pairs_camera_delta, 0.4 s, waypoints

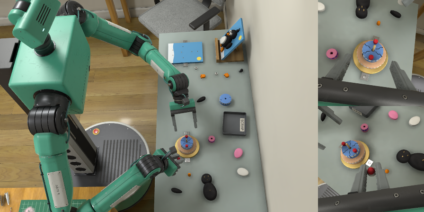R 84 223 1468, 59 -2 81, 63 63 -45, 17. L 120 94 1574, 17 95 28, -99 16 4, 80. Base. Camera 1521, -11 -50 -86

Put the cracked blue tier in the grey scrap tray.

R: position x=+0 y=+0 z=+0 grip=-17 | L: position x=+7 y=+72 z=+22 rotation rx=+0.1 ry=-0.1 rz=+0.2 | base forward=+0 left=+0 turn_left=+0.0
